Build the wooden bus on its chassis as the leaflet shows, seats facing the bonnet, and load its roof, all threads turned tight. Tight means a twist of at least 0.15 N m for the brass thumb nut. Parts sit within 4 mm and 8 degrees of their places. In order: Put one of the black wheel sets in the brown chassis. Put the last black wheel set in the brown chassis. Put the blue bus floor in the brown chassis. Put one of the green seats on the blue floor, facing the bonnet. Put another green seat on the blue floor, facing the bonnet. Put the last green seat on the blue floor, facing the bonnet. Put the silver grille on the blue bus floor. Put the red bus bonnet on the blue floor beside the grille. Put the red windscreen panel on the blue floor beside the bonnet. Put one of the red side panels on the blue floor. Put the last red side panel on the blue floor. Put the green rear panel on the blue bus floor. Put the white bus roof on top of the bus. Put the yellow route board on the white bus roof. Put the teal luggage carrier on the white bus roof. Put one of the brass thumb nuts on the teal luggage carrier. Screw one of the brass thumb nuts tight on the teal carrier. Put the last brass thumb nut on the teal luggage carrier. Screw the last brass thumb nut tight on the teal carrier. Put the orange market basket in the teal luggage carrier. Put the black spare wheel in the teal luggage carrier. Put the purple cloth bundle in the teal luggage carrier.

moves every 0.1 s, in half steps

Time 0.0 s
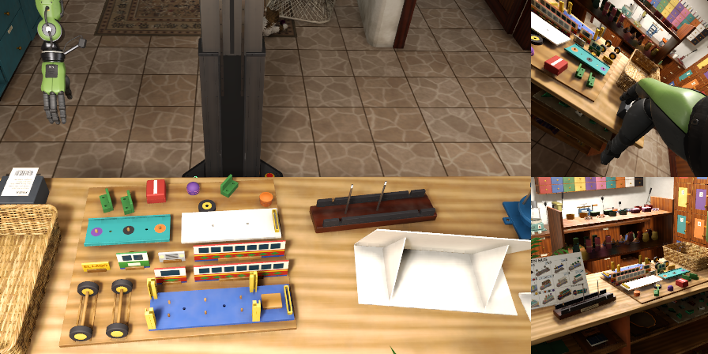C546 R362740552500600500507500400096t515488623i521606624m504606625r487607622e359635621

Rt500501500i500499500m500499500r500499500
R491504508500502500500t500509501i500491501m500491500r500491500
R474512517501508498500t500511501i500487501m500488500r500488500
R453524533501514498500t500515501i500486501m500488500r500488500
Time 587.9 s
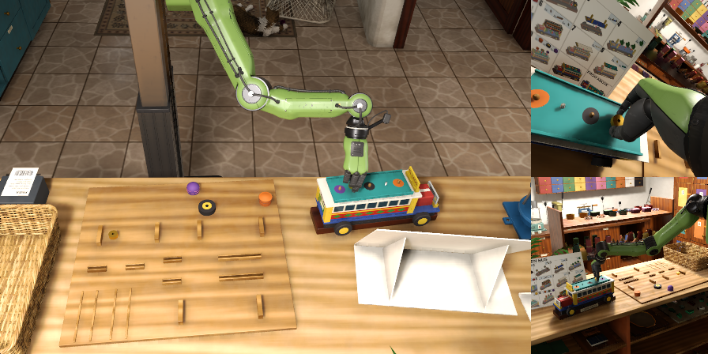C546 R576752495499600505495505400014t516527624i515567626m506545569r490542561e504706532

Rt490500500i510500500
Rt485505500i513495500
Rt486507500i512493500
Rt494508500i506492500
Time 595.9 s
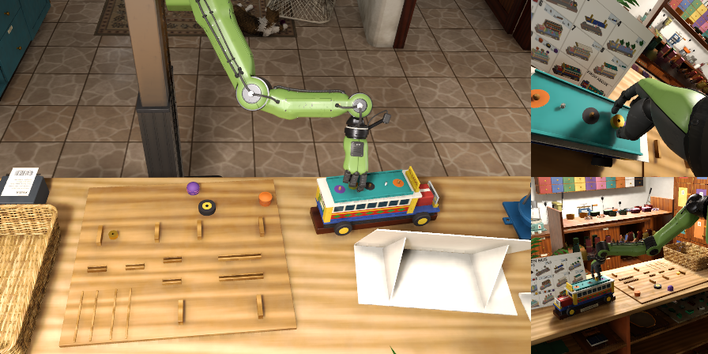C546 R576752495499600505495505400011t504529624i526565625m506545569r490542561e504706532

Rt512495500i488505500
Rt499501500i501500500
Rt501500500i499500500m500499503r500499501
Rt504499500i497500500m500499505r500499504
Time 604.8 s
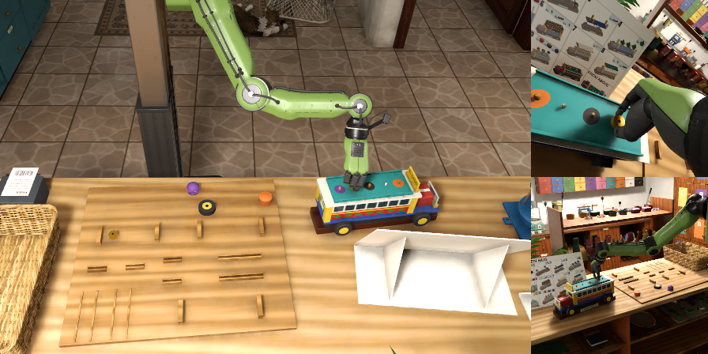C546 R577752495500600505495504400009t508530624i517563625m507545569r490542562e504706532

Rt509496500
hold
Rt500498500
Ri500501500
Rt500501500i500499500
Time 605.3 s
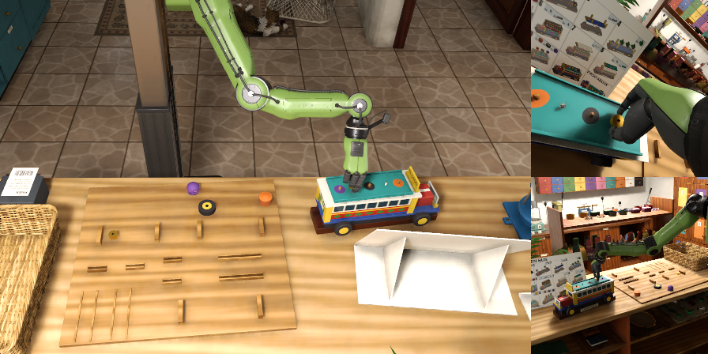C546 R576752495499600505495505400016t516526624i515569625m507545569r490542562e504706532

Rt499500500i500499500m500500502r500500501
Ri499500500r500499504
Rt499499501m500500502
R500498500m500500502r500499503
R500490500e500490500
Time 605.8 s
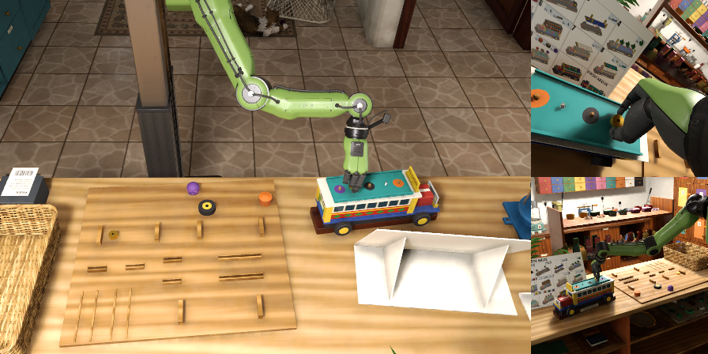C546 R576752495499600505495505400017t515525625i515569625m507544571r490541566e504706532

R500478500i501500500m500500502e500478500
R500476500e500474500
R499486502
Rm500499501
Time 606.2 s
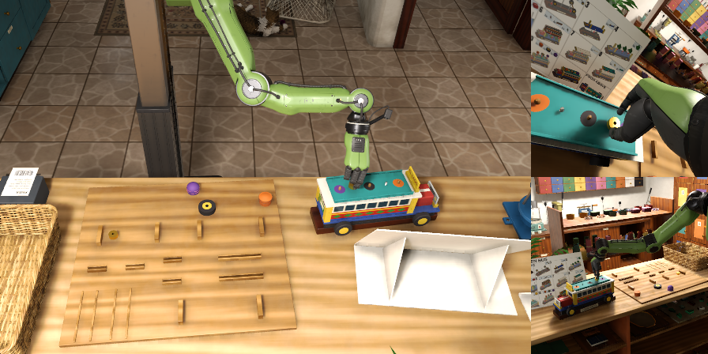C546 R576748495499600505495505400017t515525625i516569625m507544573r490540566e504702532

hold
hold
hold
hold
Rt500497500i500504501m499500503
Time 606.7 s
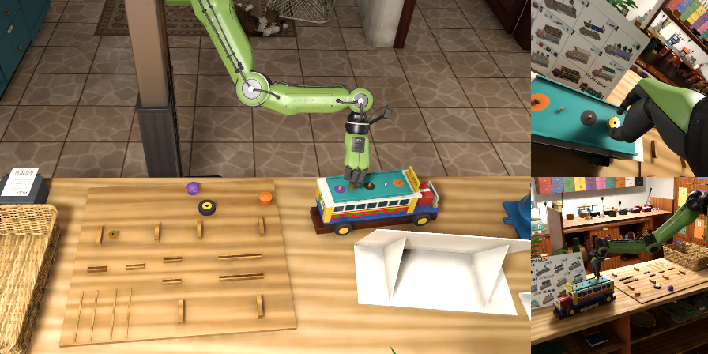C546 R576748495499600505495505400017t515525625i516569626m507543574r490540566e504702532

Rt500486502i500514502m499503519
Rt500474501i502524502m498523542
Rt500471499i507529498m498547546
Rt500479497i506521496m500553530
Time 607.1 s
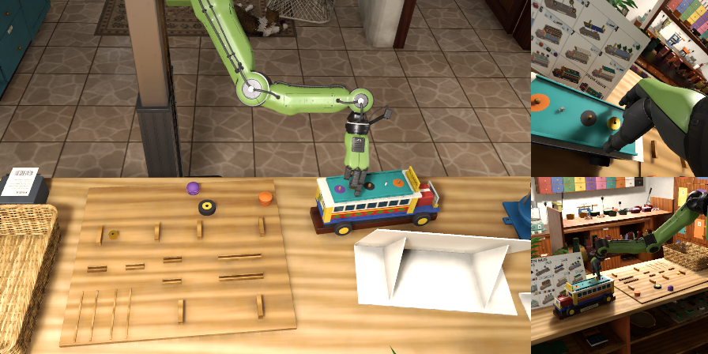C546 R576748495499600505495505400073t515497626i520596627m504575622r490540566e504702532

Rt500486497i506512497m502536510
Rm502518500
Rm501511499
hold
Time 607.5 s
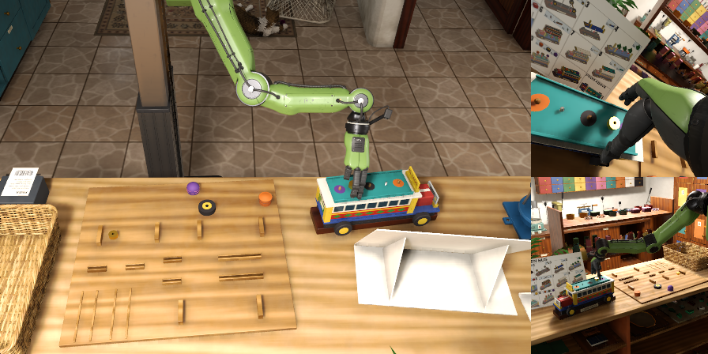C546 R576748495499600505495505400096t515488623i524606624m506604625r490540566e504702532

Rm500504500
hold
R500502500500498500500t500512501i500492501m500491500
R498504499499492502500t500517501i500488501m500487500
R498506499496486502500t500515501i500487500m500488500
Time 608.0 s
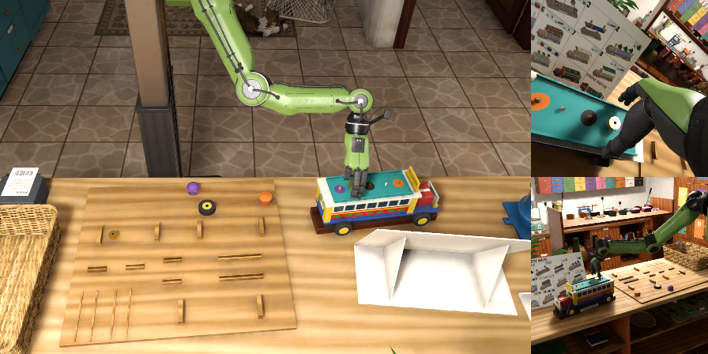C546 R576748495499600504496504400092t515494624i524601625m506601625r490540566e504702532

R497502500496484502500t500512500i500489500m500487500
R499500502496484502500t500514500i500488500m500488500
R500500500496484502500t500514500i500487500m500488500
R502500501497486500500t500512500i500488500m500488500
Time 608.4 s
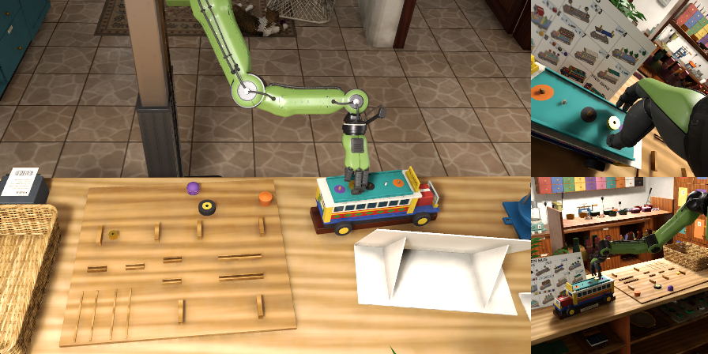C546 R576749494497600501509501400053t515515624i524582625m506583625r490540566e501703531

Rt500508500i500489500m500488500
Rt500501500i500499500m500499500
R500498500500500500500i500498500m500499500
Rt500499500i500498500m500499500
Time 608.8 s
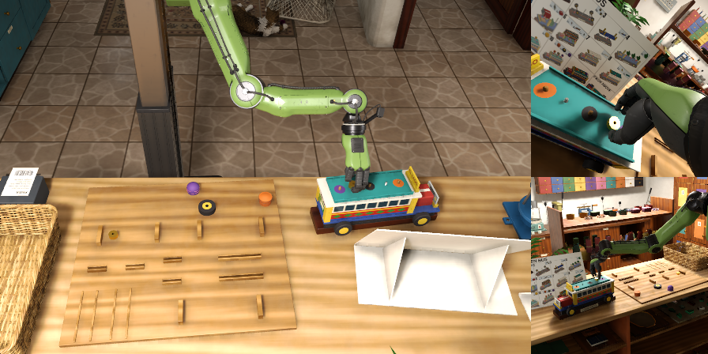C546 R576749495497600500512500401041t515520624i524575625m506576625r490540566e500703530

Rt500505499i500495499m500495499r500500499
Rt500501500i500499500m500499500r500499500
Rt500505500i500498500m500499500r500500499
Rt500500501i500500501m500499501r500500501
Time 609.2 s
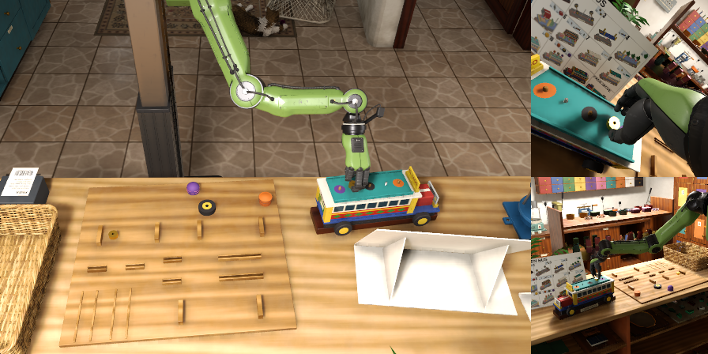C546 R576749494497600500512500401035t515522624i524572625m506573625r490540566e500703530

Rt500503500i500499500m500498500r500501500
Rt500499500r500500501
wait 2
R500504500
R500514500e500512500
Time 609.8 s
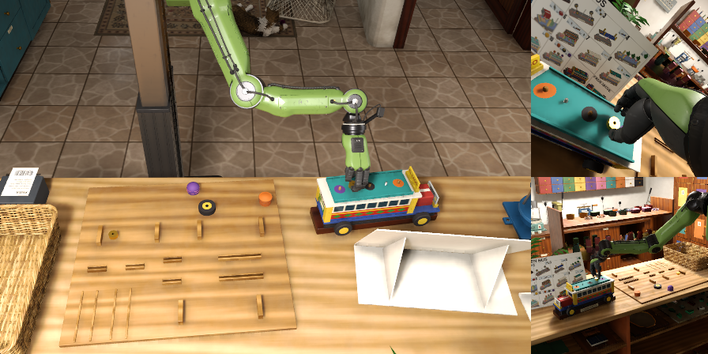C546 R576749494497600500512500401033t515523624i524571625m506571625r490540566e500703530

R499522502e500524500
R499522502e500524500
R500510500
hold
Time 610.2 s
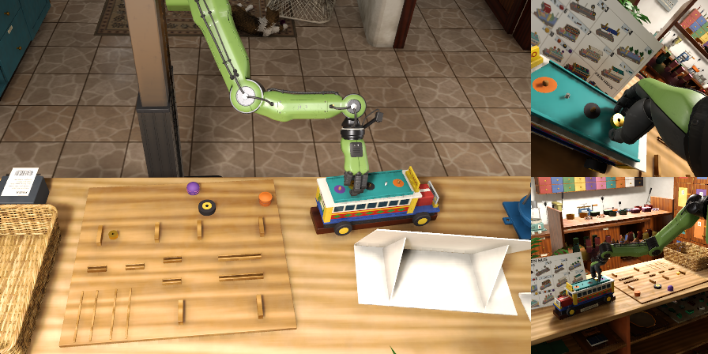C546 R576753495497600500512500401033t515523624i524571625m506571625r490540566e500707530

hold
hold
hold
Rt500505500i500495500m500496500
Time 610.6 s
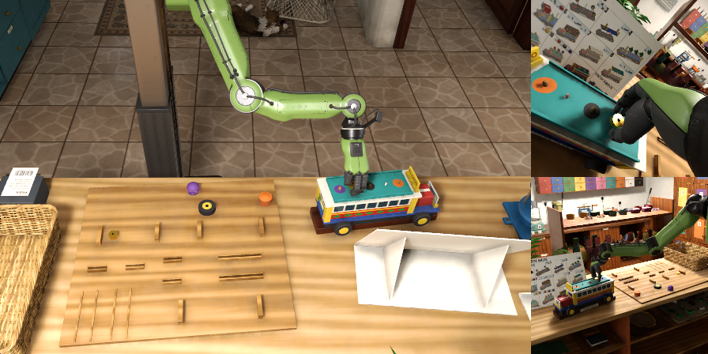C546 R576753494497600500512500401033t515523624i524571625m506571625r490540566e500707530

R502498501
R502498501t500505500i500495500m500496500
Rt500505500i500495500m500496500
Rt500500499i500495500m500496500
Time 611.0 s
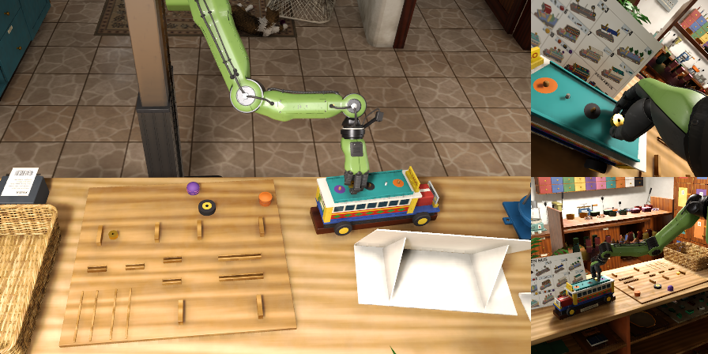C546 R576753495497600500512500401022t515528625i524564625m506566625r490540566e500707531

Rt500499500i500495500m500496500
Ri500499500m500496500
Rm500496500
Ri500501500m500495500
Rt501508498i499495499m500498499r500500499
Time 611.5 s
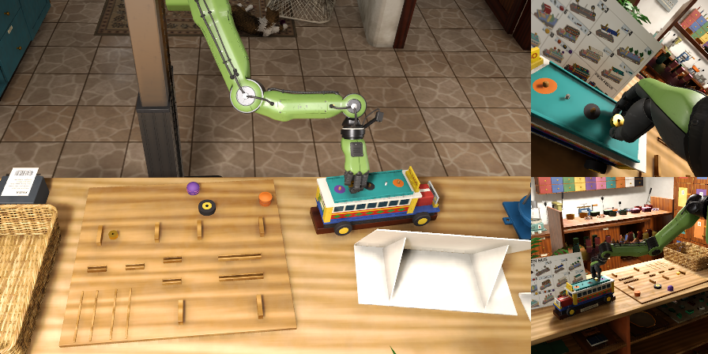C546 R576753494497600500512500401021t515526625i524563626m506561626r490540566e500707530

Rt502518495i499490497m500494496r500500497
Rt502520494i498490497m500492496
Rt502521493i498489496m500491495r500500497
R500498500500502500500t502522493i498489496m499490496r500500497
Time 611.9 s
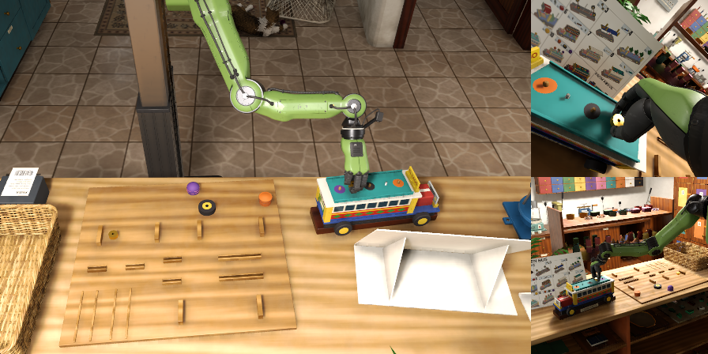C546 R576753495497600500512500401017t514529624i524561625m506561624r490540563e500707531

R500498500501512498500i498488496
R500498500505520497500t503522493r500500497
R500498500507526498500m500491496r500500497
R499498502507528498500t505525491i498488495m500489495
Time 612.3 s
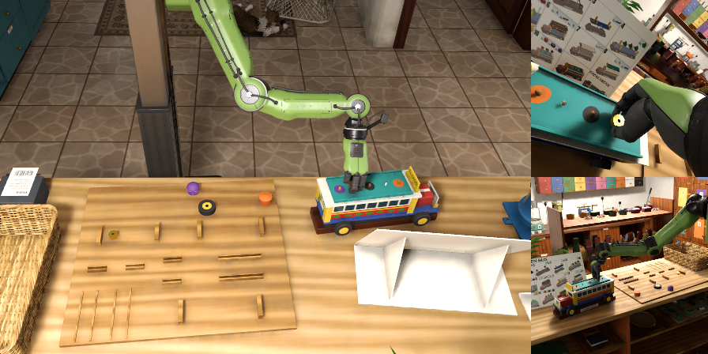C546 R576753494499600504497504400017t512528624i523560625m506561625r490540559e503706531

R497498500505526497500t506528489i498487495m500487494r500501497
R497498500504526498500t507531487i498485494m500485493
R497498500506528500500
R499498502506528500500t507531488m499485493r500501499
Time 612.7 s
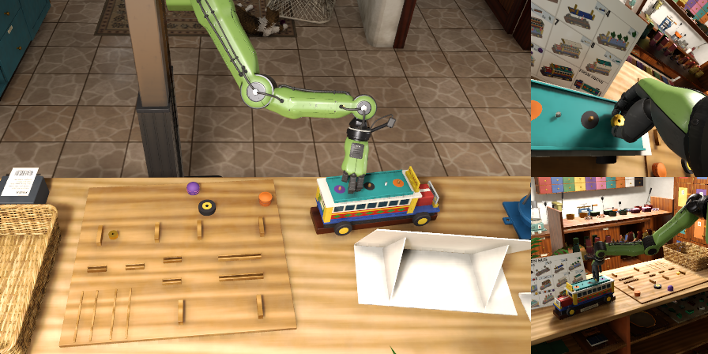C546 R576753494502600508478508403016t512529624i525558625m508562625r490541557e507704533

R499498502504526498500i496487495m498484493
R497498503504524498500
R497498503503518500500t510531487i497488495r500501499
hold
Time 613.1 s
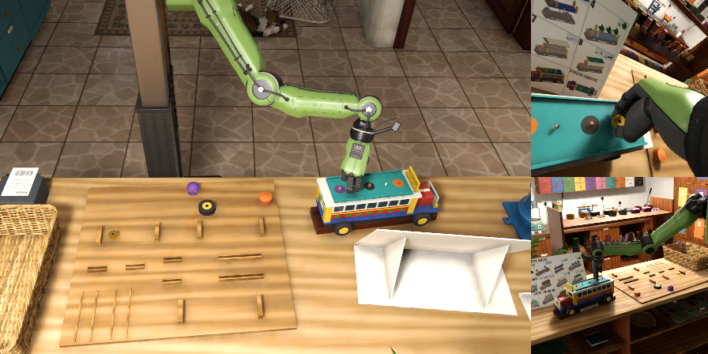C546 R576753494504599510465510407016t511529624i524558624m507563625r490542556e511702534

R496498505500502500500
hold
hold
R497498503500500500500t511531487m498483492
hold
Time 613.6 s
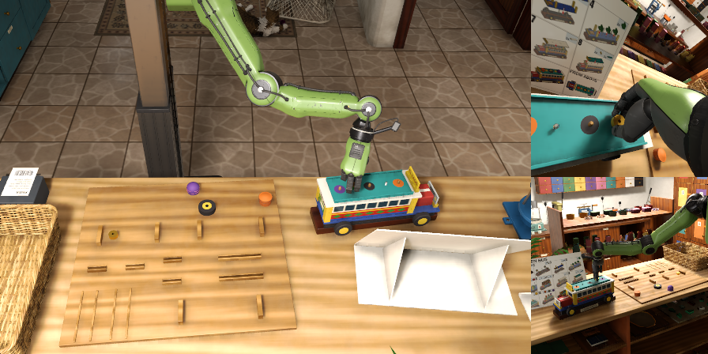C546 R576753494504599509465510407016t512530624i525558624m508563625r490543555e511702534

hold
hold
Rt509527490i497490496m497485493
Rt504512497i498496499m499494498
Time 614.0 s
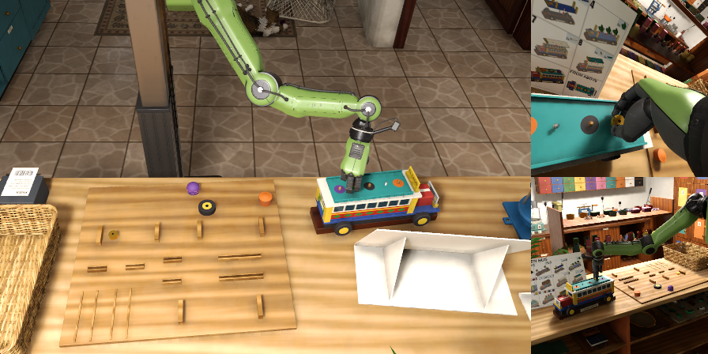C546 R576753494504599509465510407016t514529624i525558624m507563625r490543555e510702534

Rt500499500i500501500m501500500
R497498503t500498500i500502500m501502500
Rt500497500i501503500m501503500
Rt500497500i500503500m500504500
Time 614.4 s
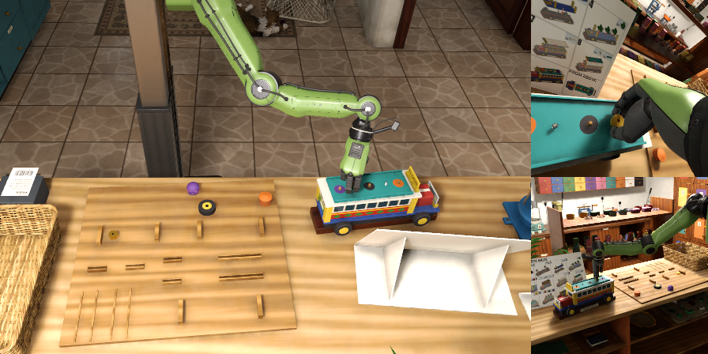C546 R576753494504599509465510407021t514527624i525561625m508565625r490543555e511702534

Rt500493500i500511500m500508500r500499504
Rt501495500i499512500m499506500r500499505
Ri499509500r500499505
Ri499503500m499501500r500499506
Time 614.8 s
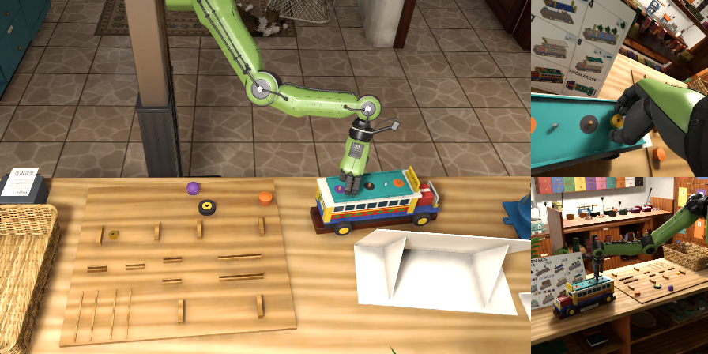C546 R576753494504599509465510407036t514521624i524573625m507572625r490542560e511702534

Rm499500500r500499505
Rr500499504
Ri500499500
Rr500500501
Rr500500501
R500498500
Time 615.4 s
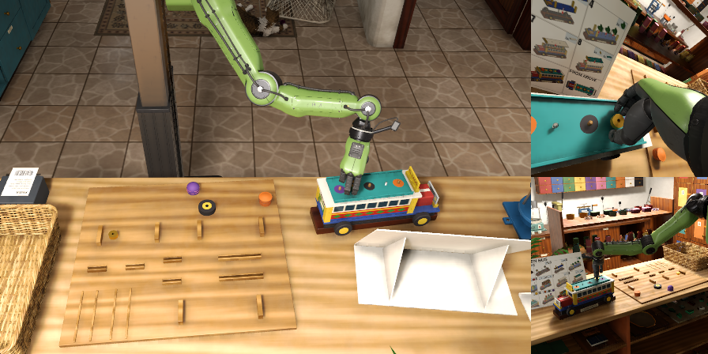C546 R576753495504599509465510407036t515521624i524572625m506572625r490540566e511702534

R500490500
R500478500499502502500
R500460500
R500446500
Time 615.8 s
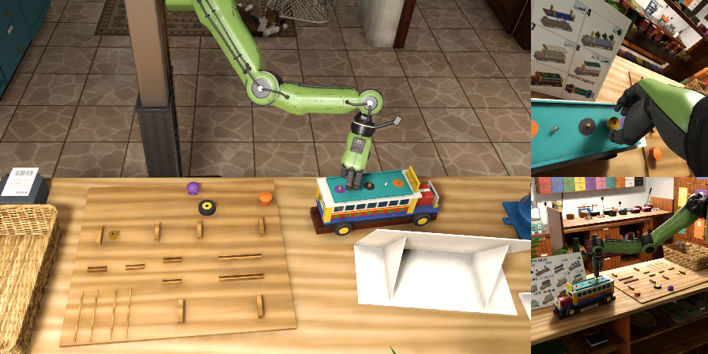C546 R576746494504600509464509407036t515521624i524572625m506572625r490540566e511701533

R499458502499500502500
hold
hold
hold
R500500500
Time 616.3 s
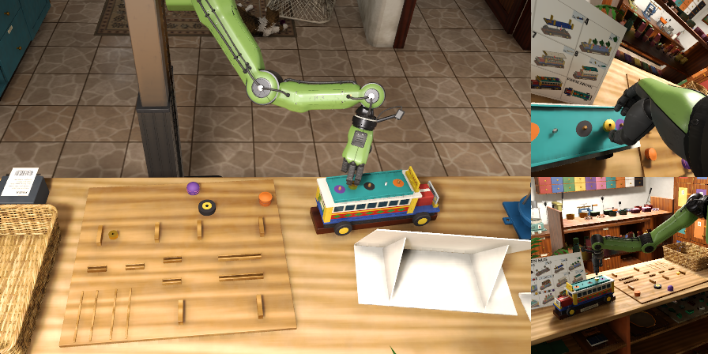C546 R576743494503600508464509407036t515521624i524572625m506572625r490540566e511700532

hold
Ri499501501
Rt500494501i498508502m499493497
Rt500483502i496519502m498481483
Rt501474500i494527499m499473464
Rt501476499i495524497m501480456
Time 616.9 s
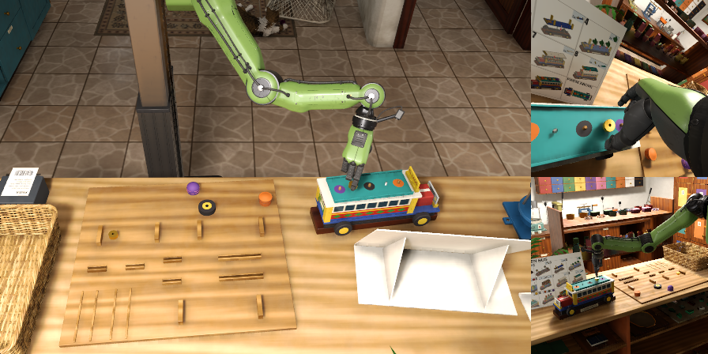C546 R576743494503600508464509407056t515501626i519596627m505547598r490540566e511700532

Rt500482497i495515496
Rt500491498i497506498m501498488
Rm500500495
hold
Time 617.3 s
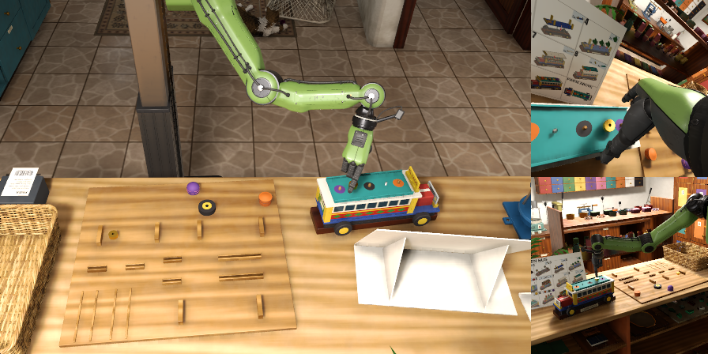C546 R576743494503600508464509407071t515488623i515605624m506543577r490540566e511700532

R495498493499498502500t500506501i500493501
R484492478495496503500t500511501i500489501
R470486458486490504500t500513501i500488501
R455482436479484506500t500512500i500487500
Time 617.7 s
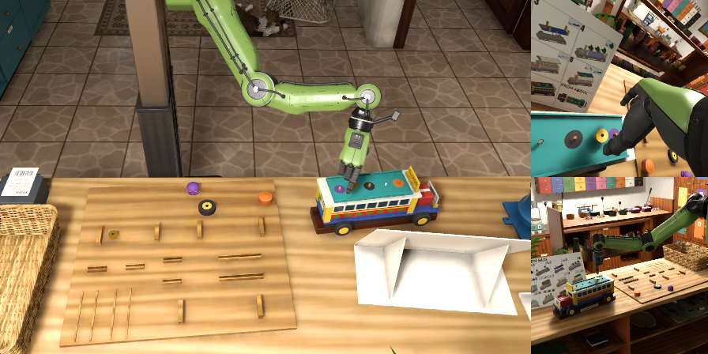C546 R572741488501600502469502405053t515500624i515593625m506544574r490540566e508700529

R442484420474480509500t500512500i500487500
R438490416471478509500t500512500i500488500
R435500419470476510500t500513500i500488500
R433506422467474511500t500510500i500495500
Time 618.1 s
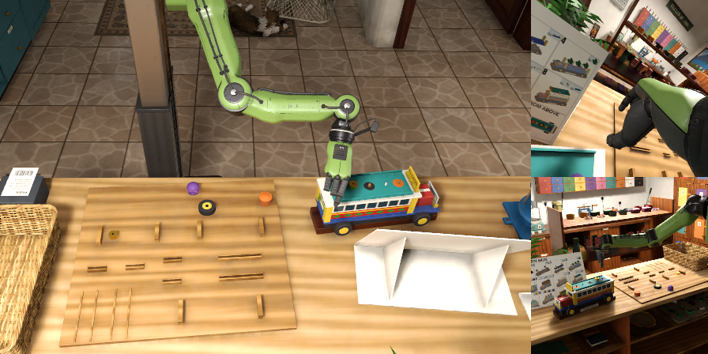C546 R558740469495598480486479403031t515515625i515577625m506544574r490540566e493698518

R433518433468470509500t500502500i500495500
R436538457475464507500t500502500
R440560487485460502500t500499500
R443576514496460499500t501511498i501489498m500500498r500500498
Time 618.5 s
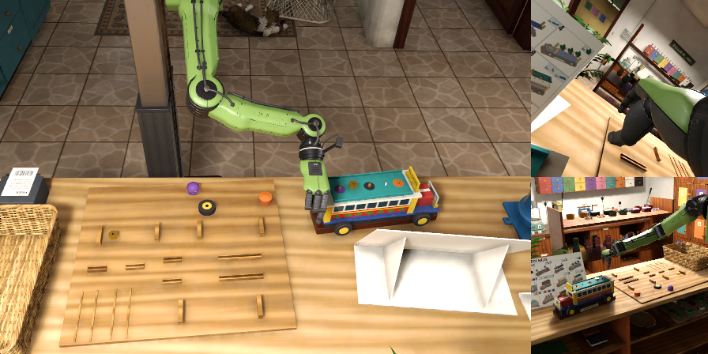C546 R545749461500593464512464408026t515517624i515574625m506544574r490540566e473693509

R442584529507460498500t500502500i500498500m501500500r500499500
R439582539514458499500i500502500m500500501r500500501
R434574545520456502500r500500501
R428564546525456508500i499503500
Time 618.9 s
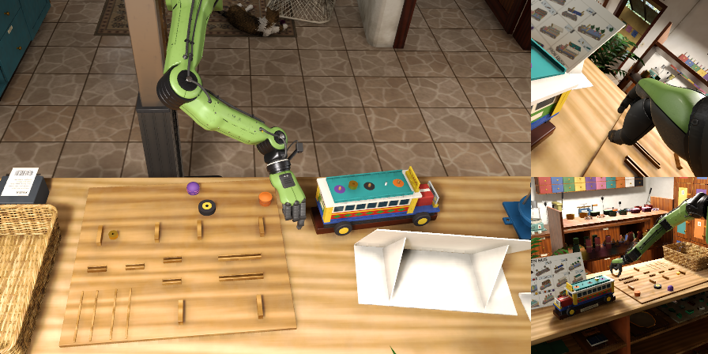C546 R532764470509597476541474413024t515520624i516574625m506544575r490540566e458682503

R421552545525456517500
R416542544526456525500
R422532541522462530500
R437522532516472527500
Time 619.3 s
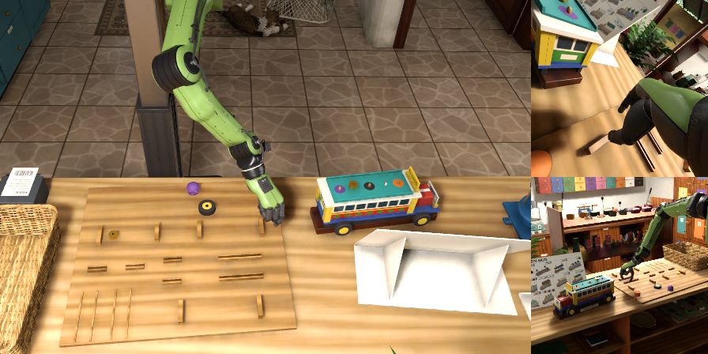C546 R518772478499600491566494425025t515519625i515574625m506544575r490540566e459666498

R457512521510482519500
R479504508504490511500
R493500502502496504500
hold
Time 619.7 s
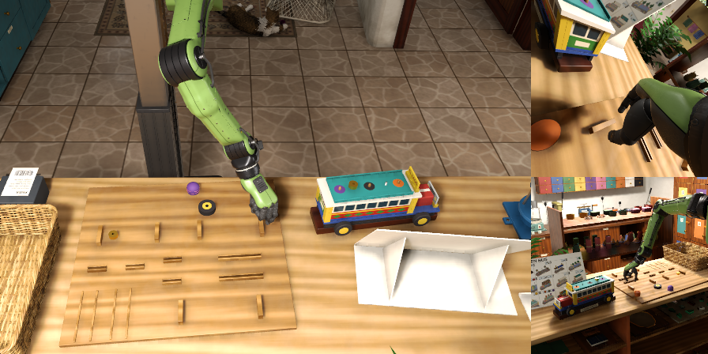C546 R512774481490599496572504431025t515519625i515574625m506544575r490540566e463661497

hold
hold
R500498500
R501498498
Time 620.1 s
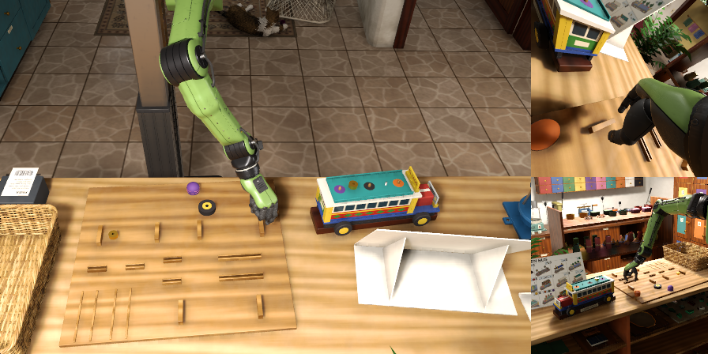C546 R512774481490599496572504431025t515519625i515574625m506544575r490540566e464660496

R503498500
hold
hold
hold
B498500499
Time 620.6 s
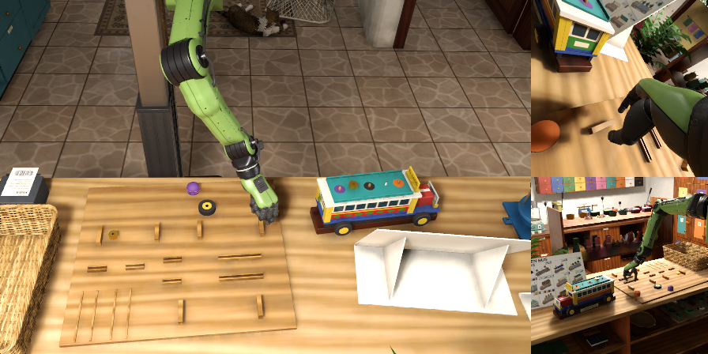C546 R512774481490599496572504431025t515519625i515574625m506544575r490540566e464660496

B490500494
B478500487
B465501479
R489498498 B454501473
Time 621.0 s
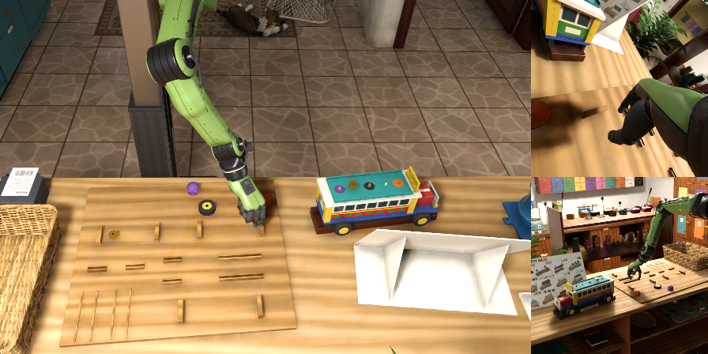C546 R503774478489599496570504429025t515519625i515574625m506544575r490540566e451660495

B445501468
B439502464
B436502460
R499498502 B436502461
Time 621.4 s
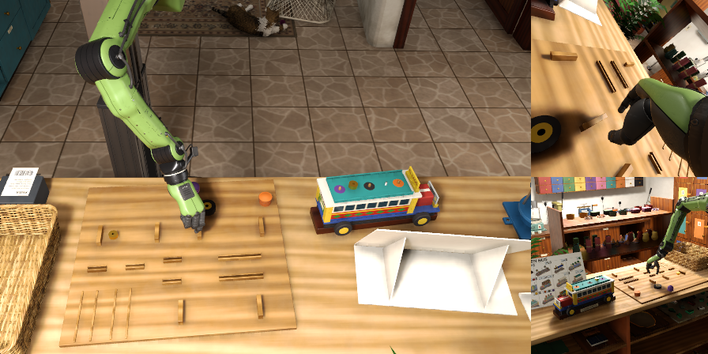C546 R463774472490599497563504422025t515519625i515574625m506544575r490540566e413660494

B438502463
B444502465
B452501471
B463501478
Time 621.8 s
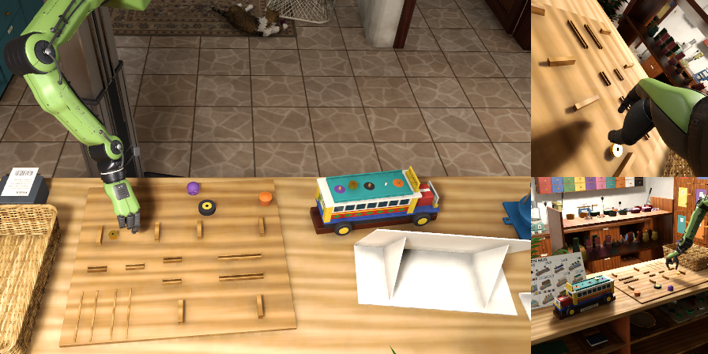C546 R421774470490599498554504416025t515519625i515574625m506544575r490540566e376660497

R507500501 B475501484
R508500499 B488500492
R508500499
hold
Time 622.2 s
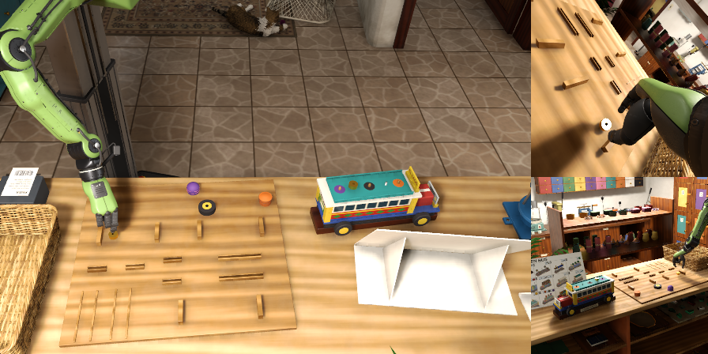C546 R407774471490599498551504414025t515519625i515574625m506544575r490540566e365660499

hold
hold
hold
R500488503489504504500 B500500500
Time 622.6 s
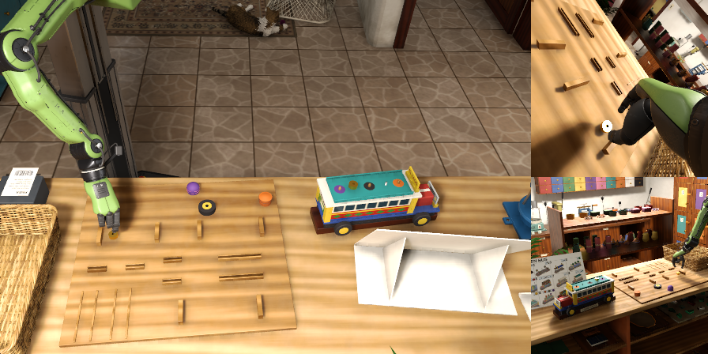C546 R408774470490599498551504414025t515519625i515574625m506544575r490540566e366660499

R503476503479508508500
R505466504474510509500
R500466506474510509500
R496476505
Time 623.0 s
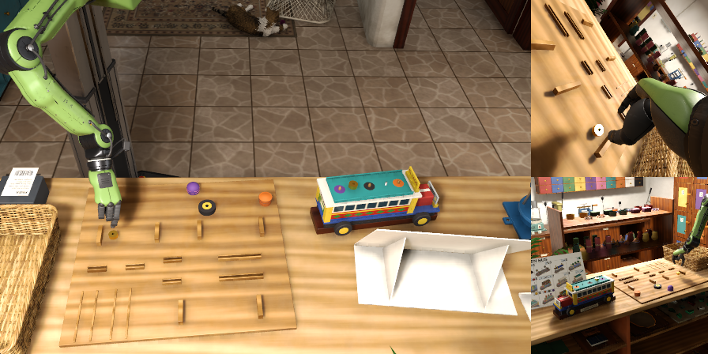C546 R409769470484597484546493411025t515519625i515574625m506544575r490540566e368659498

R496492502496502502500
hold
hold
R498508499504498498500
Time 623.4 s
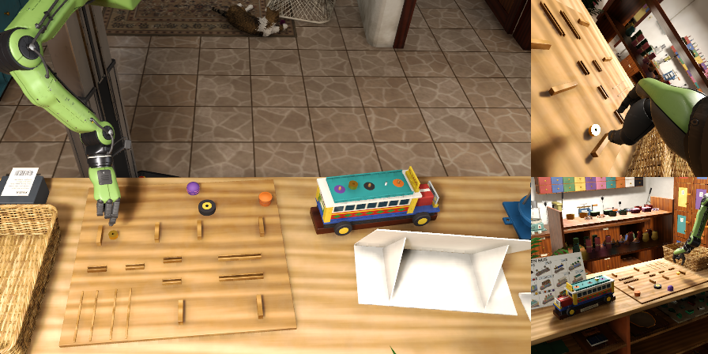C546 R408767471482597481544490411025t515519625i515574625m506544575r490540566e370658497

R498520496512498495500
R495534490519494490500
R494544489525492487500
R494548492522490484500
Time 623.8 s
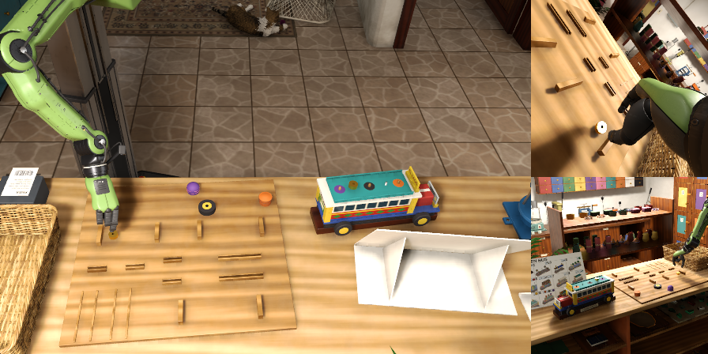C546 R407773469488599493547499412025t515519625i515574625m506544575r490540566e363662500

R497550495516490482500
R500548500508494485500
R502542501501496490500
R505534504500498494500
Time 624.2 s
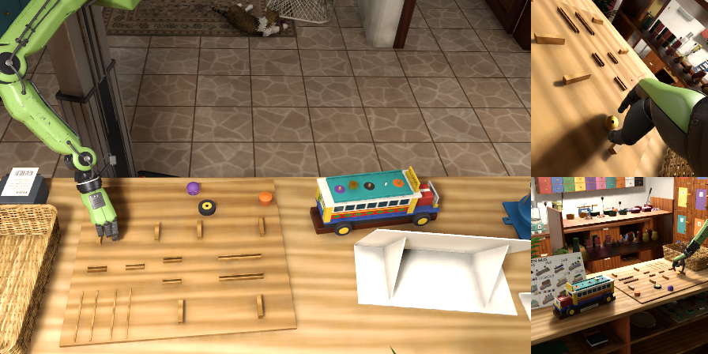C546 R407783469498600500552501415025t515519625i515574625m506544575r490540566e353677509

R505524504
R504512501
hold
R500500500500500500500
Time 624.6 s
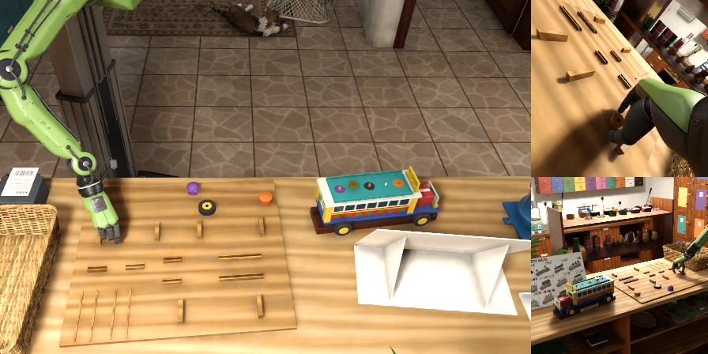C546 R407786470500600499552500415025t515519625i515574625m506544575r490540566e352682512

Rt500505500i500497500
Rt500506500i500496500
Rt500506500
Rt500505500i500496500
Rt500504500i500496500
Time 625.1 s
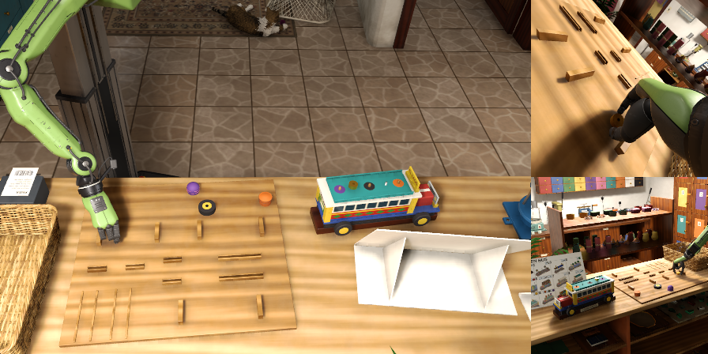C546 R407786470500600500552500415017t515525625i515571625m506543575r490540566e352682512

Rt500504500i500496500
Rt500504500i500496500
Rt500505500i500496500
Rt500502500i500496500
Rt500502499i500499500
